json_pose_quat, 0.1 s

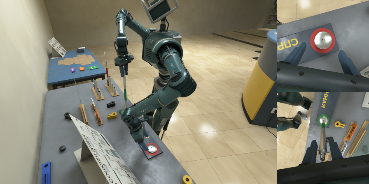R 306 134 336, -1 0 -100, 67 74 -1, 30. L 206 485 76, -44 7 -90, 17 99 0, 82. Base. Camera 308 999 721, -10 -85 -52, -99 11 0
{"right": {"position": [0.306, 0.134, 0.336], "rotation": [0.006, -0.357, -0.934, 0.004], "gripper": 0.030}, "left": {"position": [0.206, 0.485, 0.076], "rotation": [0.226, -0.081, -0.971, -0.018], "gripper": 0.082}, "base": [0.000, 0.000, 0.000]}

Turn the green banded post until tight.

{"right": {"position": [0.307, 0.134, 0.335], "rotation": [0.004, -0.127, -0.992, 0.003]}}
